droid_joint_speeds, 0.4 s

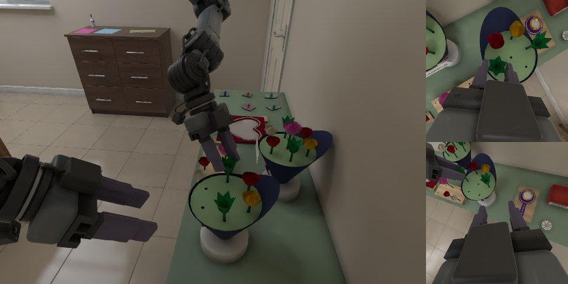R joints 67 71 -116 117 0 -8 62, 428 -209 280, 49 58 -65, 77 -64 0, 50. L joints 35 32 -78 104 -19 -62 84, 450 30 209, 55 -18 -82, -30 -95 1, 39. Torso joints 646. Base. Camera 620 -358 559, -38 72 -58, 88 47 0

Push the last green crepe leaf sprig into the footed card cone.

[0.00, 0.00, 0.00, 0.00, 0.00, 0.00, 0.00, 0.47, 0.00, 0.00, 0.01, 0.01, -0.01, 0.00, 0.00, 0.47, 0.000, 0.000, 0.000, 0.000]
